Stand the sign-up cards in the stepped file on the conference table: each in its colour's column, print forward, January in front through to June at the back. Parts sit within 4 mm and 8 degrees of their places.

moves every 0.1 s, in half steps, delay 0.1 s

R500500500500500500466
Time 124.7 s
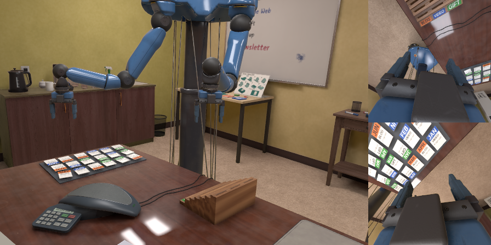C515 R351596612500600500400500491094e423548643 L528580553500600500400500491094e556546624

R505502497504496502500 L506500499
R513504490509492507500 L516502495
R531512475521478513500 L545508490498496501500
R554524454537460520500 L579514481497494502500
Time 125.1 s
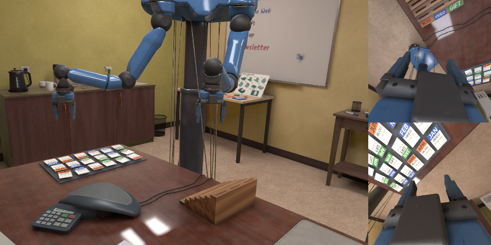C515 R354598609495600508402496483060e427550641 L533581552500600499401500490094e559547624

R569532441549448524500 L603518479494492501500
R574532436556444525500 L618520479494492501500
R564528444552448521500 L623522488496492500500
R547520458540458513500 L622518498495490499500
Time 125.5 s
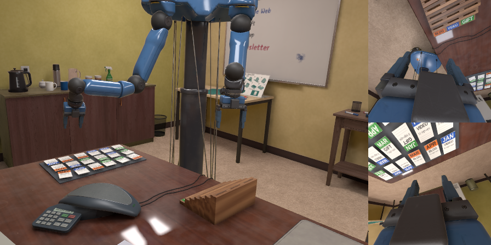C515 R368604597471589536415494447060e438553635 L554585548499600496401498485094e566549626

R529512474526472508500 L621518508494490497500
R515504486512486505500 L619516513494492497500
R507502496 L619516521495492499500
R502500499500500500500 L619518529496490498500
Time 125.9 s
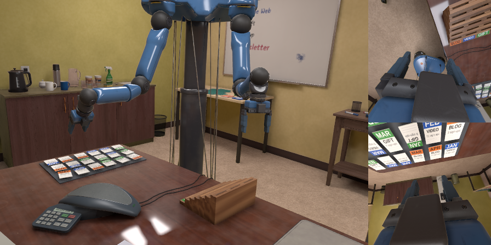C515 R373607592459580544427500432060e445553630 L584589551500600491403498477094e579553632

L618518535498490497500
L613518542498490497500
L611516551498490497500
L607516560500490496500
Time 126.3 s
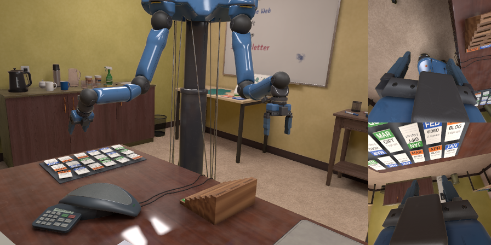C515 R373606592459580544426500432060e445553630 L607593558502599490404499471094e585556638

L602516567500490496500
L597516575500490496500
L593516582501490497500
L587516588503490498500
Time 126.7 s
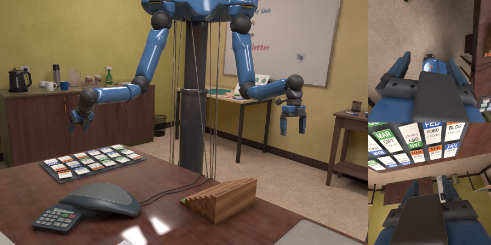C515 R373606592459580544426500432060e445553630 L630596574505599489407501464094e589558647

L579514591503490498500
L568514592503490498500
L553512582502492496500
L539508566503494498500
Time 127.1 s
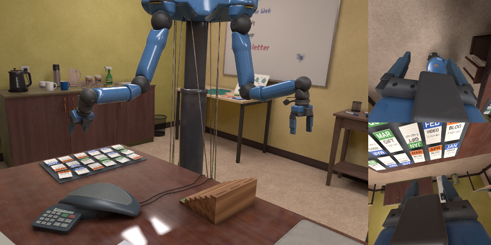C515 R373606592459580544426500432060e445553630 L648600596507599492410503456094e590561657

L524504544502496499500
L511502523
L505502509502498499500
hold
